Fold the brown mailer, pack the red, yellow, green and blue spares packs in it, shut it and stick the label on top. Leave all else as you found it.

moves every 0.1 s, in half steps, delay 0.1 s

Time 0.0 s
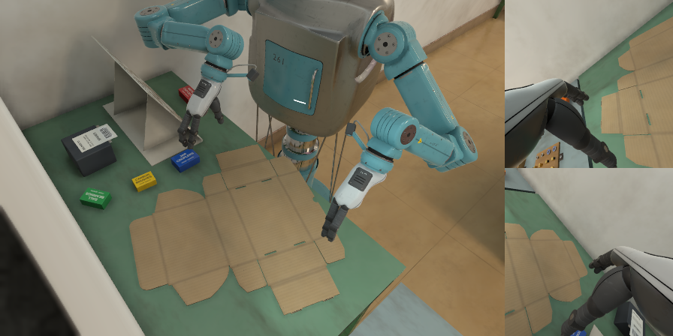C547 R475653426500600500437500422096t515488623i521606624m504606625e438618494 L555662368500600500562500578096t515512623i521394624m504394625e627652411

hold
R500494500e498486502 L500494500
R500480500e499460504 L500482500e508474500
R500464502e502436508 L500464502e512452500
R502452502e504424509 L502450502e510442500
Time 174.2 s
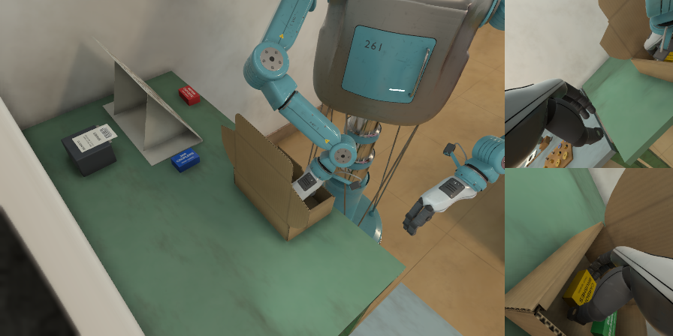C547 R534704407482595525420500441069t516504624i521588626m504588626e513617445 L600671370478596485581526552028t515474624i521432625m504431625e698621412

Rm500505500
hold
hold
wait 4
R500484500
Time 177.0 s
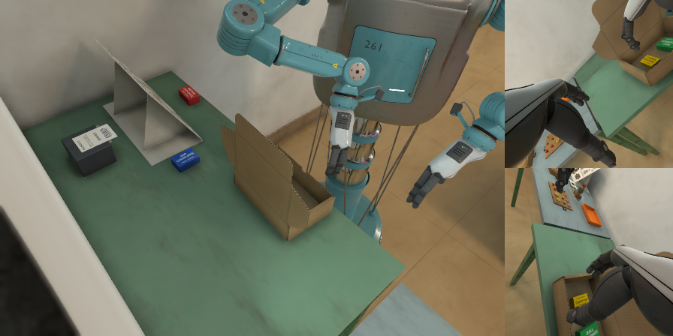C547 R558667415495600501483500401074t515503625i521591626m504592625e497595448 L608659386496600497581505559096t515510624i521396625m504395626e702614411

R477512474481480493500
R483508484489490495500 L502500500500500498500
hold
hold
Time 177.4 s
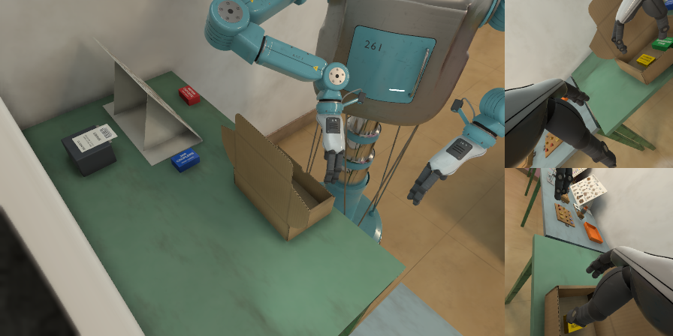C547 R555668410500599490496490401074t515502625i521591626m504592625e490596455 L608658387498600498581502558096t515511623i521396625m504395626e702613410

hold
L498500500 B500499497
B500496490
B499492479
R498502500 B497488467
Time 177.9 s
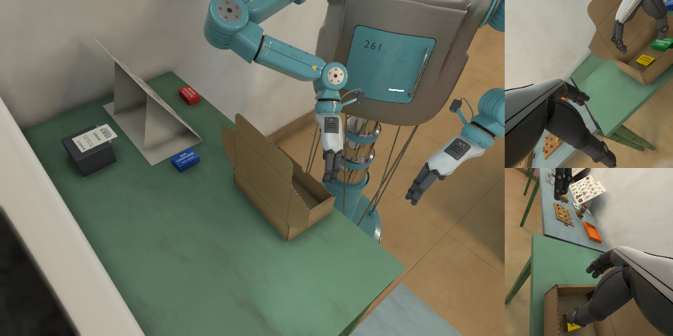C547 R553668411499599490494490401074t515502625i521591626m504592625e488596457 L606658387498600499582502557096t515511623i521396625m504395626e700613409

B496484456
B495480447
B494478440
B494476434
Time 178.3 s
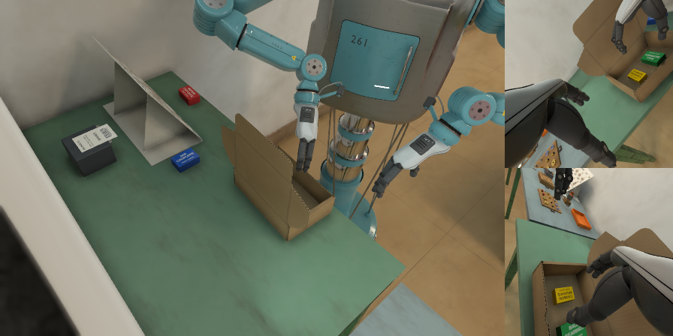C547 R537669422498599490481490402074t515502625i521591626m504592625e478596476 L586658392498600499589502546096t515511623i521396625m504395626e682613402

B493474429
B493472425
B492472423
B492472424
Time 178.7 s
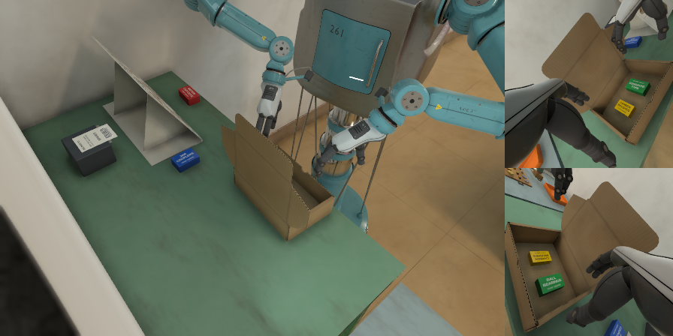C547 R513669446496599491461490409074t515502625i521591626m504592625e468596511 L555658405498600499597502526096t515511623i521396625m504395626e650613394

B493473426
B493475430
B494477435
B495479442
